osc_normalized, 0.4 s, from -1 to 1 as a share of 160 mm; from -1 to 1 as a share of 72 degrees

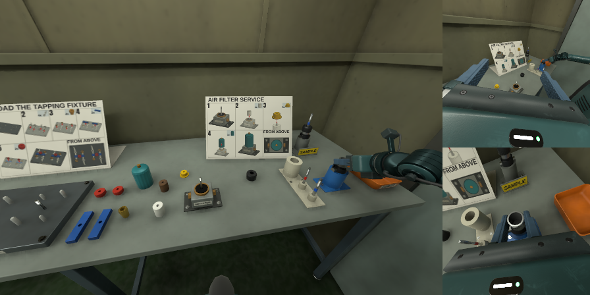R 537 -438 113, 82 3 -58, 3 -100 -1, 31. L 278 279 384, 74 -67 -7, -68 -73 -12, 110. Base. Head 0 33. Camera 118 0 444, 84 0 -54, 0 -100 0

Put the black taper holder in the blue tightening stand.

[-0.001, 0.005, -0.010, 0.000, 0.000, 0.000, 0.08, 0.000, 0.000, 0.000, 0.000, 0.000, 0.000, -1.00, 0.000, 0.000, 0.000, 0.000, 0.000]
